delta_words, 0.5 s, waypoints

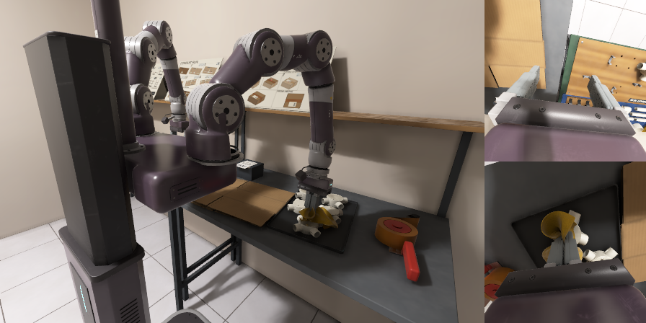R 233 382 667, -10 99 -11, -77 0 64, 7. L -296 269 1086, 0 100 0, -77 0 64, 94. Base. Camera 456, 1 30 95, 100 -2 0

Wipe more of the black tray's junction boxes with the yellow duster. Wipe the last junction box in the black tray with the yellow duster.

R left 1 down 1 tipaway 0 close 1 L left 1 near 1 tipaway 0 B500500500
